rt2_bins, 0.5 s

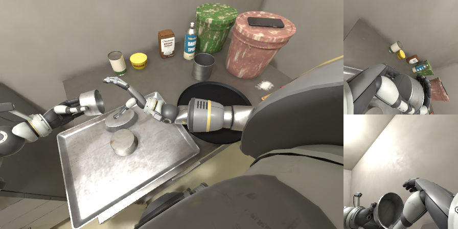R 552 -18 210, 23 97 0, 75 -17 64, 81, tips 13 -20 99, 17 97 99, 3 99 101, -11 99 97, -24 96 79. L 572 46 211, -23 -97 0, -87 20 46, 69, tips 12 1 105, 17 -79 106, 3 -81 106, -10 -77 103, -23 -78 91. Camera 198 -36 563, 47 -29 -83, -52 -86 0

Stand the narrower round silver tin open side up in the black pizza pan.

0 134 156 128 128 128 128 0 128 135 131 128 120 132 128 118 131 128 121 132 128 121 133 128 128 128 128 128 128 85 129 127 129 128 128 128 128 128 128 128 127 128 128 128 128
